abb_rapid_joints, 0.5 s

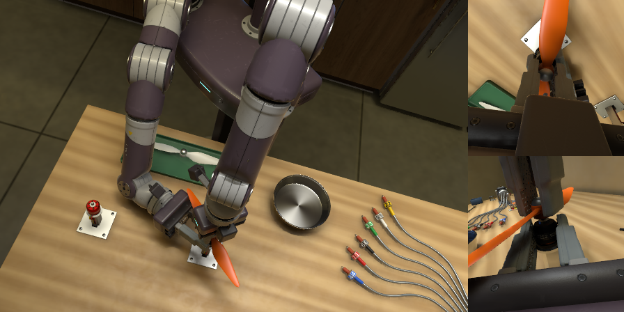R joints -46 98 -12 68 -59 -83 -157, 330 364 935, -26 96 12, 96 27 0, 28. L joints 33 20 19 117 0 23 44, 330 365 971, 0 0 -100, 98 -22 0, 19. Torso joints 756. Base. Camera 601 551 1795, -44 -32 -84, -79 59 18
T_ROB_R: MoveAbsJ [-45.9,97.5,-11.9,67.6,-59.4,-83.3,-157.0], vmax, fine, tool0;
T_ROB_R: g_MoveTo 27.7;
T_ROB_L: MoveAbsJ [33.2,19.8,19.5,117.3,0.3,23.4,44.0], vmax, fine, tool0;
T_ROB_L: g_MoveTo 19.1;
Set_torso [756.1];
Set_base [0.0,0.0,0.0];

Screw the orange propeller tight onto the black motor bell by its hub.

T_ROB_R: MoveAbsJ [-45.9,97.7,-11.9,67.3,-59.5,-83.1,-156.6], vmax, fine, tool0;
T_ROB_R: g_MoveTo 17.7;
T_ROB_L: MoveAbsJ [33.1,19.4,20.2,116.9,-0.4,23.3,-7.7], vmax, fine, tool0;
T_ROB_L: g_MoveTo 0.0;
Set_base [-0.1,0.0,0.0];
